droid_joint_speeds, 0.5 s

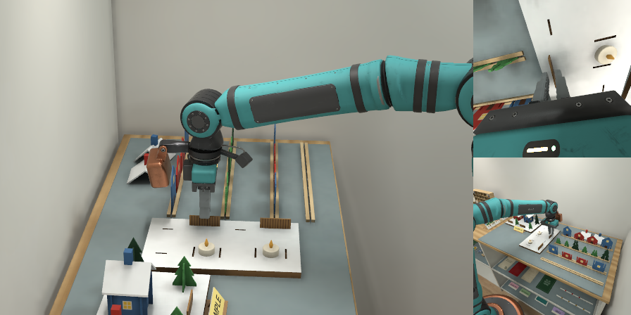R joints 29 8 99 0 73 -15, 646 -328 60, 0 0 -100, 25 97 0, 14. Base. Camera 916 1109 893, -21 -88 -44, -98 22 2

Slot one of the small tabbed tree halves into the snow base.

[0.22, 0.03, -0.17, 0.01, 0.14, -0.93, 0.78, 0.000, 0.000, 0.000]
